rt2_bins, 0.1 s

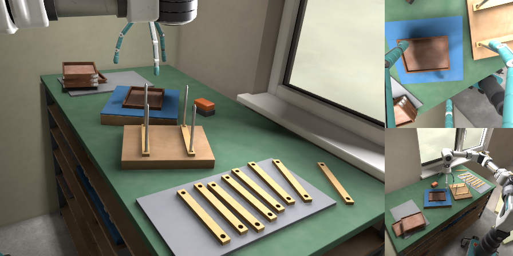R 572 -224 1004, -1 0 -100, -100 7 1, 175, tips 0 -95 200, 82 47 200, -82 47 200. Base. Camera -258 -841 1290, 80 41 -44, 49 -87 8

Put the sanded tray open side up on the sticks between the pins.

0 136 134 120 127 128 142 0 128 128 128 128 128 128 128 128 128 128 128 128
